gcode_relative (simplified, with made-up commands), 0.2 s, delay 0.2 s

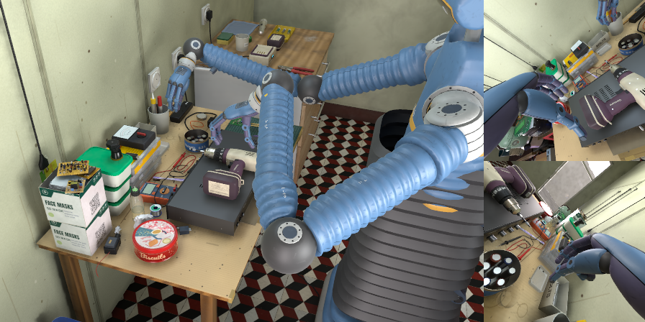R 936 -81 167, 14 30 -95, -1 96 30, 22, tips 15 23 144, 24 60 142, 6 60 142, -9 31 70. L 601 215 275, 7 2 -100, -99 -11 -7, 86, tips 15 9 141, 23 -92 142, 6 -92 142, -10 -93 138. Camera 234 1358 1071, 24 -78 -59, -95 -31 3

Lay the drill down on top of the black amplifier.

M2
